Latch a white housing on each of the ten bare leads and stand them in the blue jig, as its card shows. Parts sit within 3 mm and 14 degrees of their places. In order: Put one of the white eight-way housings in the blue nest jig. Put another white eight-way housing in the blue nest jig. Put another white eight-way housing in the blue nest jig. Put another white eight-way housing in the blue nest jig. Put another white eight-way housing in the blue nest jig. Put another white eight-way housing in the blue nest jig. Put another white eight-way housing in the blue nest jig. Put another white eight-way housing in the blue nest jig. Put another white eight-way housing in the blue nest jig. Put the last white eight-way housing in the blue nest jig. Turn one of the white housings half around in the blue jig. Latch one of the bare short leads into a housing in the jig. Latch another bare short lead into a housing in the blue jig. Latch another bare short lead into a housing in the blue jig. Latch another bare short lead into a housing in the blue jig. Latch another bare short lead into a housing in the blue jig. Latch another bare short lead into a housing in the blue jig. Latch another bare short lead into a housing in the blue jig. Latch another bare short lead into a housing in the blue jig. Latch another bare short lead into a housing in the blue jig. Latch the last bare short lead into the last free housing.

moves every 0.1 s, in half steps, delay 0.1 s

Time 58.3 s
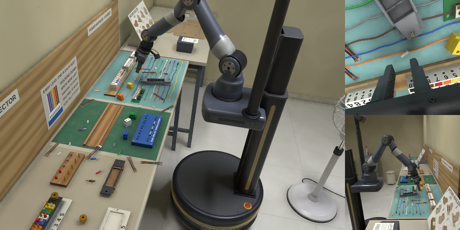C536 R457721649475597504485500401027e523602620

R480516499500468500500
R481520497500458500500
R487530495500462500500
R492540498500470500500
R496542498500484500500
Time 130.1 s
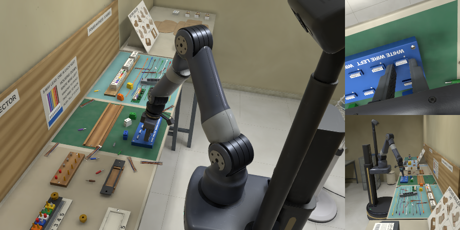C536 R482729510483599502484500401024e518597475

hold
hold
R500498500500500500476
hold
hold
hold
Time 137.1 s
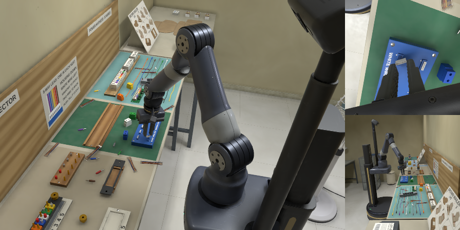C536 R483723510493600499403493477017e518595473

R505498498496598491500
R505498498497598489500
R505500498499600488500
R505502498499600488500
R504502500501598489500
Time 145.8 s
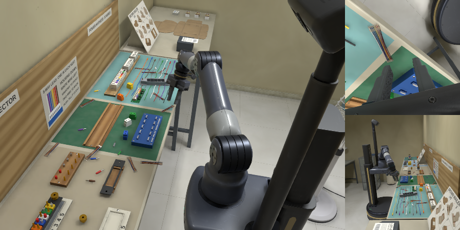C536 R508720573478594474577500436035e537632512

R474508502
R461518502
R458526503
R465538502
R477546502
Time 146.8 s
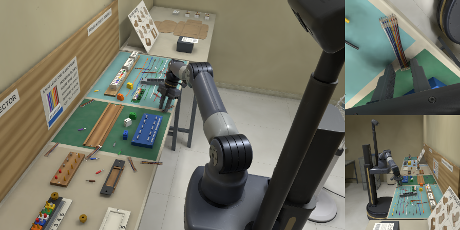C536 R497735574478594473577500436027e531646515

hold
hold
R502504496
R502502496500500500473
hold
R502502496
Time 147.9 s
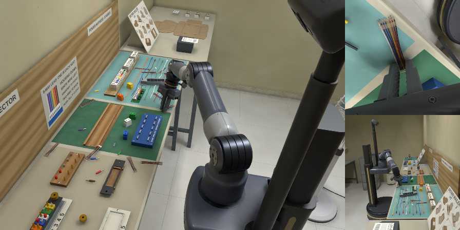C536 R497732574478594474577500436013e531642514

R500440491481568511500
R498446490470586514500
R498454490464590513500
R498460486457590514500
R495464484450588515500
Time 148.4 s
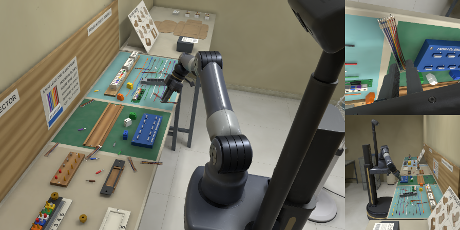C536 R497717572452585476519484403013e540629511

R495468479443584514500
R492474476440580512500
R491480473435578512500
R492488471430574513500
R493492470427570514500
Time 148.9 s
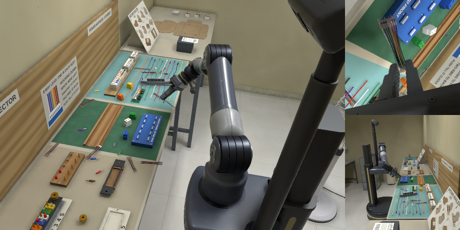C536 R495711566427565482456434439013e546622508

R491494469426566513500
R489496469424564512500
R489500469422560512500
R490502468419558512500
R491504469417558513500
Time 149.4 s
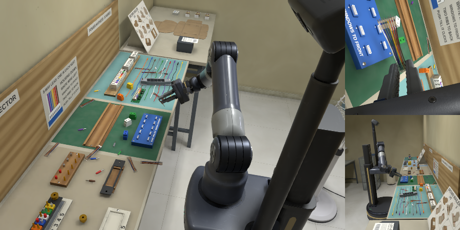C536 R493710558412546492454416529013e549619506

R491510469417556513500
R491516470417554513500
R489524474414552514500
R486530479417550513500
R471534487429542511500
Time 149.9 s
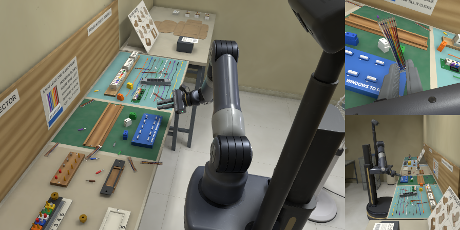C536 R490715551407535508495467594013e548619506

R454534494445532510500
R450526501470516505500
R457514505490506502500
R474506502
R491500500
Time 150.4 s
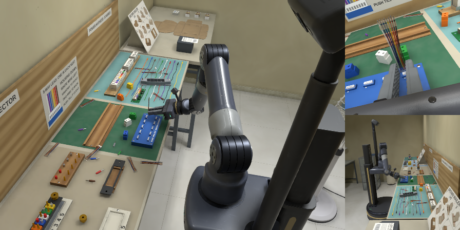C536 R479722551407534515516501599013e540624508

hold
hold
hold
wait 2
R502506505506500496500
R504512513512500495500
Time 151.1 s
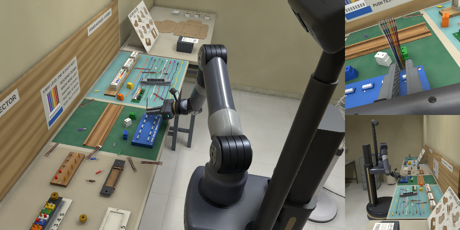C536 R479722551407534515516498599013e540624508

R503510511513500497500
R502508505510500498500
R500508500
R500506500503500499500
hold
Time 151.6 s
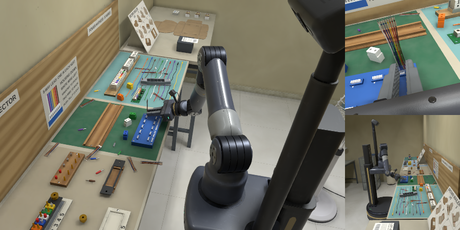C536 R479724553408534518515491598013e540626509

hold
R499502497
R498500495
R499500493
R497500492
R497500492
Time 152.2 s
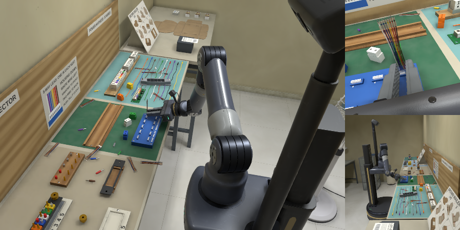C536 R479724553408535518516490598013e539626509

R497500492
R496502494
hold
R499500497
hold
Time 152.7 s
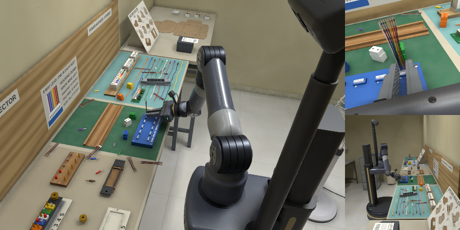C536 R479725551408535518516490598013e539626509

hold
hold
R499498497
R500500496
R500500496
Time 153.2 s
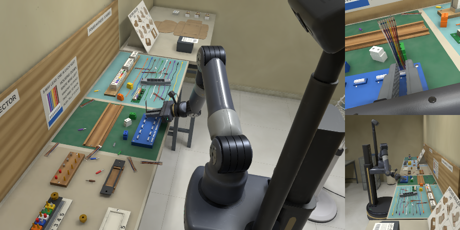C536 R478725551408535518516490598013e539625509

R501500494
R500502496497500501500
R501504498492500503500
R501504498487500503500
R502502501486498502500
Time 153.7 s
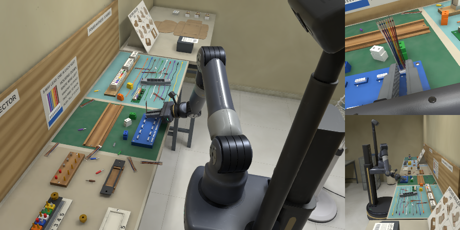C536 R479726551408535517516496599013e539626509

R500502500488498501500
hold
hold
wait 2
R501502498
R501504498
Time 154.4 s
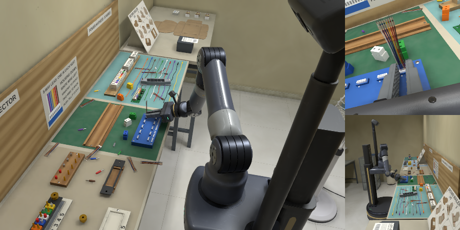C536 R479726551407535514515501599013e539627510

R501506498500500500500
hold
hold
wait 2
R500500500500500500500
hold
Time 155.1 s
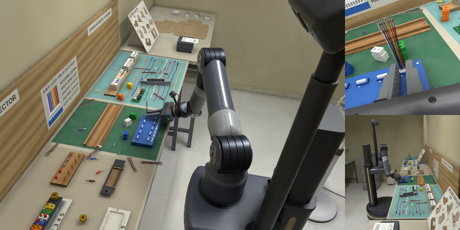C536 R479726551407533514515501599013e540628510

hold
hold
R501498498500500500500
hold
hold
hold
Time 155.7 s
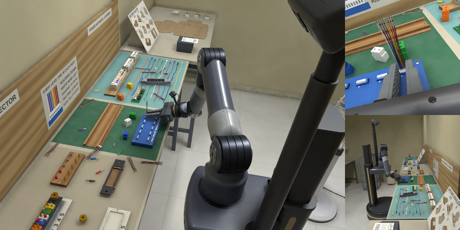C536 R479726551407533514515501599013e540628510

R500500500500500500510
R500500500500500500509
hold
hold
R505496496
R523492487499502497500
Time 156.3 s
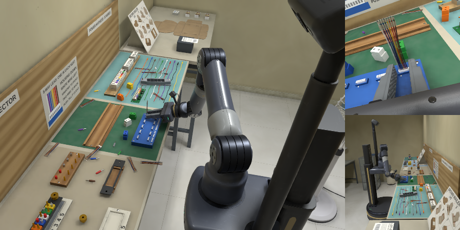C536 R479726551407533514515501599022e540628510

R535482475497502496500
R527456456497502496500
R508438437495498497503
R475444417496488495500
R444464408496472491507
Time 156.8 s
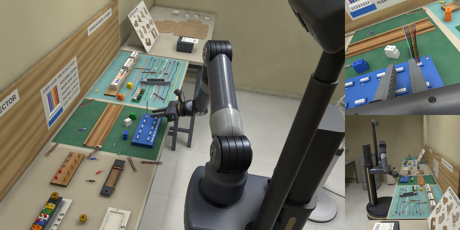C536 R484716540408536513515504599025e542613502

R422482406495448479500
R419494413498430465505
R423500422507424452500
R429500428518426444500
R436500433527432439500
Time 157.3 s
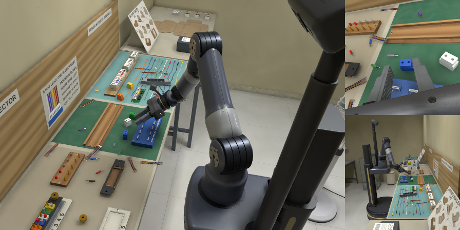C536 R464713517430563466462507592034e523606489

R439502439537438438500
R435504442548442437500
R434510444554448443500
R429516445563452447500
R423520449568456456500
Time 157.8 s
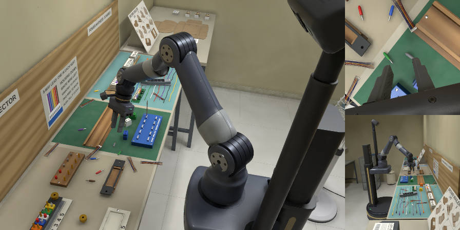C536 R446715500495598480422508562034e499605468

R424524459560464470500
R431526469552472482500
R448524478537480490500
R465516484522488496500
R485508494510494498500
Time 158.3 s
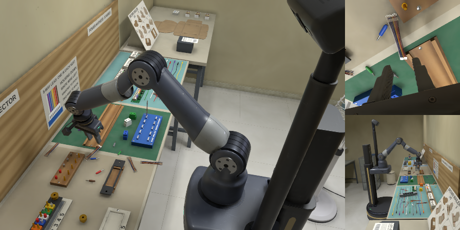C536 R428721490515595529409502541034e483614452

hold
hold
R503498499499500502500
hold
R504500502502500501493
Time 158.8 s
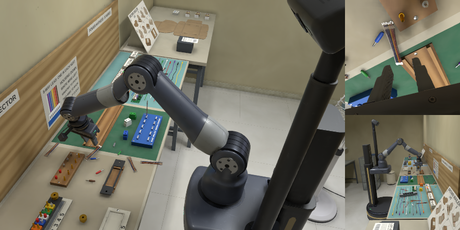C536 R426722490515594531408501539034e482614451

R513506509508504497500
R523512512514506494500
R525526513522508493500
R521538511522508493500
R512542506513504496500
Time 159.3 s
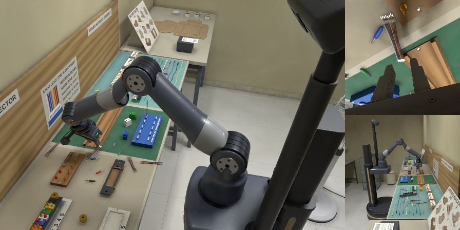C536 R431726492520589542410500544027e479618450

R504534502
R502516501
R503504499500500500500
hold
hold
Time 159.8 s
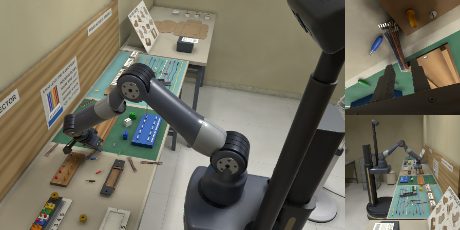C536 R431732493522587545411499545027e477621450

hold
hold
R501498503
R503498504
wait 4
R502502501
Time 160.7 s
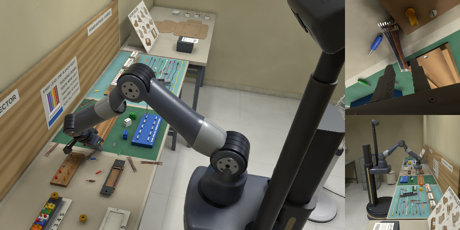C536 R432732493522587545411499545027e477621451

hold
R503504499
R503504499
R501504498
R500504500
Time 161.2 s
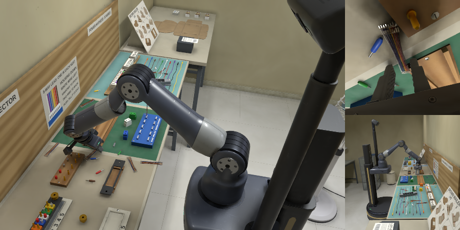C536 R431734493522587545411499545027e477622451

R502504501
R502504501
R502498501
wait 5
R504500500
R504502500498500499473
hold
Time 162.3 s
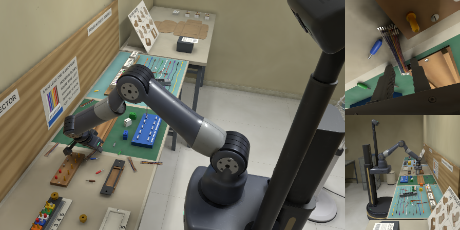C536 R431734493522587545410500544027e477623451

R504502500501500498500
hold
hold
R499502502
hold
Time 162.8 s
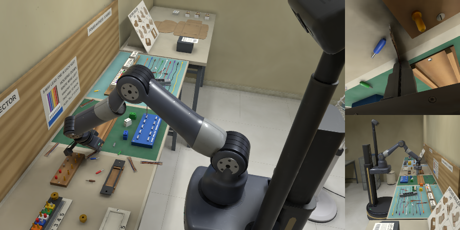C536 R432734493524586545411501545001e477623451

hold
R496476503
R500448500
R514422487500496504500
R530412468500492504500
R552428443499488497500
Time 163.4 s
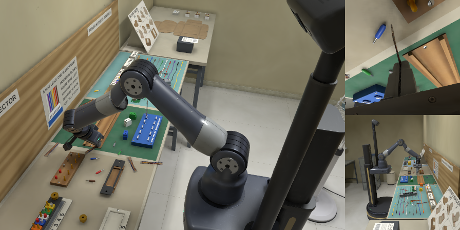C536 R434722491521587545410499543001e484610447

R572456422497484489500
R581478409497480485500
R584492406496478482500
R584500406497476480500
R585506404497472480500
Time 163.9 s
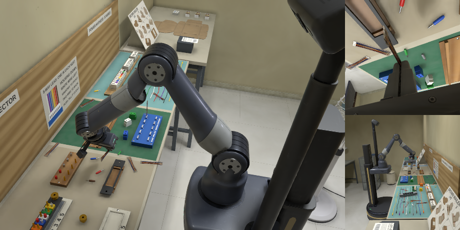C536 R454713469522585547404511526001e496596434

R583520408496470478500
R578536414498470474500
R560558432499476472500
R542572454500482473500
R523566478500490482500
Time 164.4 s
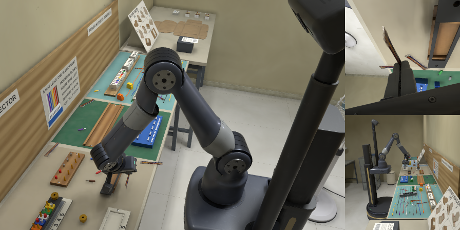C536 R473723447528580552405533501001e491600420

R509550491
R503530499
R500514500
hold
hold
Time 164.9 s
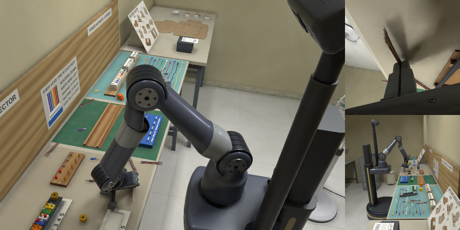C536 R475732445531579553407538499001e486606419

hold
R501500503
R501502503500500500517
R502502501
hold
hold
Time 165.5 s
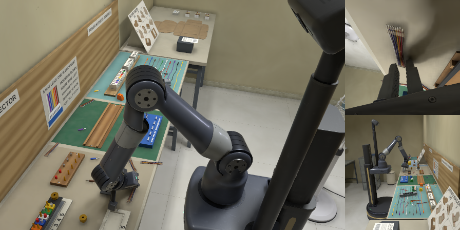C536 R476732445532578554408538499017e486606419

hold
R493500501
R488498501
R484496501
R484490501
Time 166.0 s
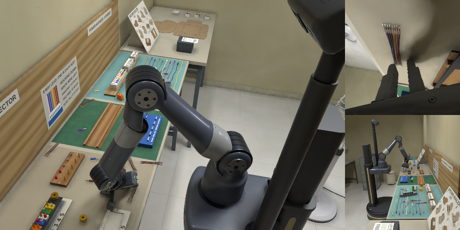C536 R474732445531579553407538499018e486606419

R484482501
R484474501499500502506
R490472502494500512500
R497470501486502527515
R504464500480506539500
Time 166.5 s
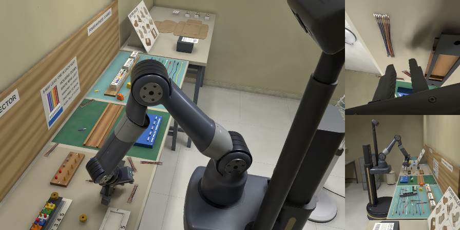C536 R470726445524584549404528498032e492599421

R509462496478506543500
R512474490482504536500
R514486485484502526500
R510496489491500513500
hold
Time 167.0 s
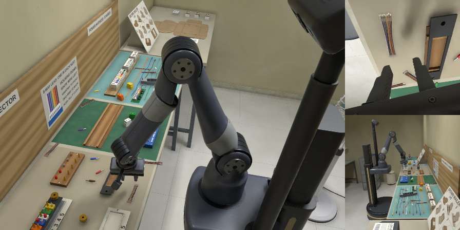C536 R472720442500594535400500499036e508587425

hold
hold
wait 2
R501500503
hold
hold
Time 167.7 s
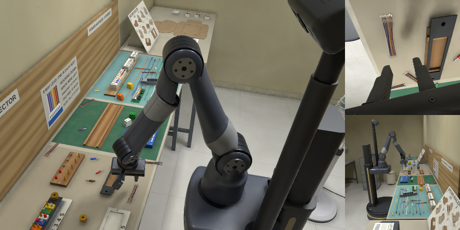C536 R472720443500594534400500499036e508588425

hold
R505486489498500504500
R512476477498500508500
R518484464
R521500455
R517514464500500496500
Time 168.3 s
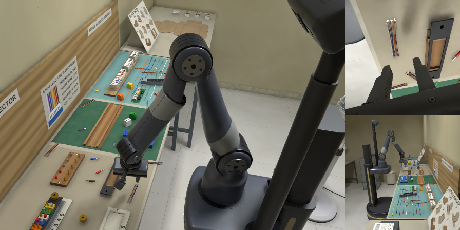C536 R475717437496594534400497499036e513585422

R510520480499500493500
R505514491
hold
R502500501
hold
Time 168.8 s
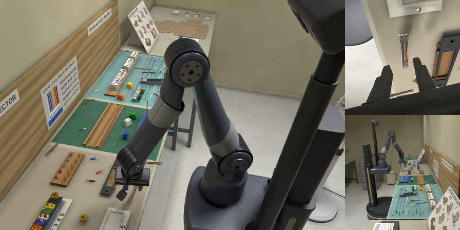C536 R477720432499594534400500499036e510587420

R502500505500500500491
R502502517500504500500
R502508530500510500500
R504514545500520500500
R504520554502526501500
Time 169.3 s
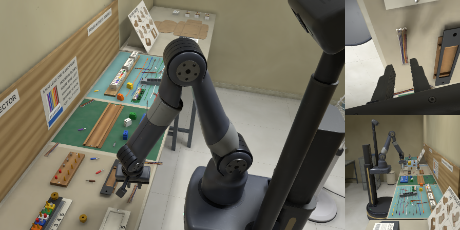C536 R477722438502594534400500507027e508588423

R504534549502520501500
R502546535
R502546519500502500500
R502540505
R500528500
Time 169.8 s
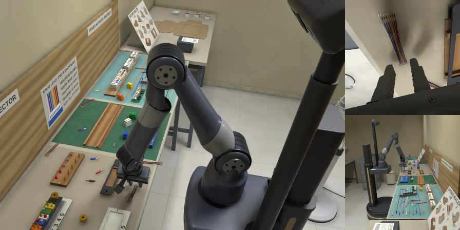C536 R478733446506594534401500516027e496596427

R500518500
hold
R500510500
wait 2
R499506502499498502500
R499504502499494502473
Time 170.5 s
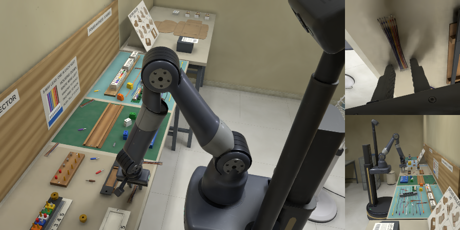C536 R478734446506594534401500516027e495597427

hold
hold
R494504504
hold
hold
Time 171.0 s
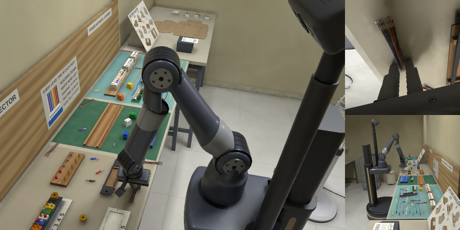C536 R478734446505594534401500514013e495597427

R498480504
R501452507499502502500
R507428522497514505500
R508416542491528509500
R511422566481546511500
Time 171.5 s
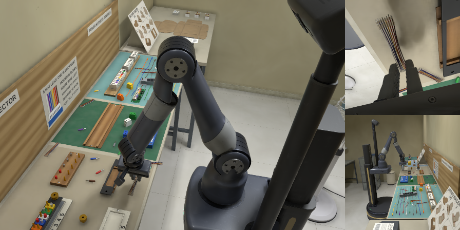C536 R478721451504595530403497524013e510587431

R513436588472560510500
R515460598463566510500
R514476604455568513500
R514490604451564522500
R515498602450562532500
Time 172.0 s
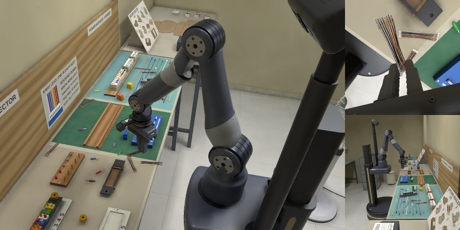C536 R481710477499600491434506575013e523584452

R513500606451562547500
R512500607457558557500
R514500608468556567500
R515500616479558572500
R513502619492558572500
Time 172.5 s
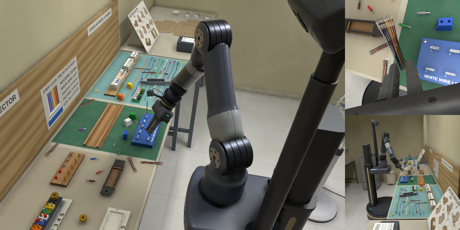C536 R485710507437573473476515596013e536594481

R512506621504556567500
R512520616512550556500
R507536609516544547500
R483542586517530533500
R460542560514514521500
